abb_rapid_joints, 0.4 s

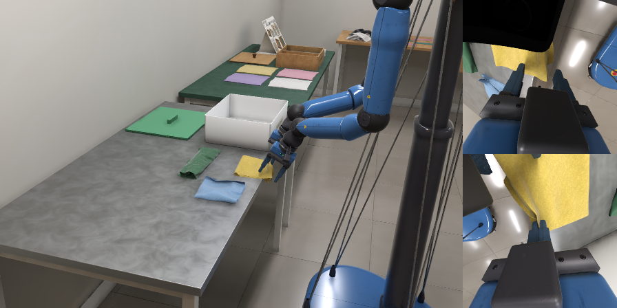R joints -25 -3 79 -6 -54 -62, 448 -62 821, 37 9 -92, 93 -1 37, 3. L joints -33 -6 79 -18 -52 -47, 428 53 818, 45 -1 -89, -89 -3 -45, 60. Torso joints 842. Base. Camera 83 1761 1612, 26 -89 -38, -95 -30 4
T_ROB_R: MoveAbsJ [-25.2,-3.2,78.9,-5.8,-53.9,-62.5], vmax, fine, tool0;
T_ROB_R: g_MoveTo 3.3;
T_ROB_L: MoveAbsJ [-33.1,-5.6,79.4,-17.9,-52.0,-47.0], vmax, fine, tool0;
T_ROB_L: g_MoveTo 60.1;
Set_torso [841.6];
Set_base [0.0,0.0,0.0];

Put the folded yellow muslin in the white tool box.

T_ROB_R: MoveAbsJ [-25.7,-4.1,79.3,-6.9,-51.6,-61.4], vmax, fine, tool0;
T_ROB_R: g_MoveTo 0.0;
T_ROB_L: MoveAbsJ [-37.3,-7.8,76.1,-34.7,-41.9,-30.0], vmax, fine, tool0;
Set_base [-0.1,-0.1,0.0];
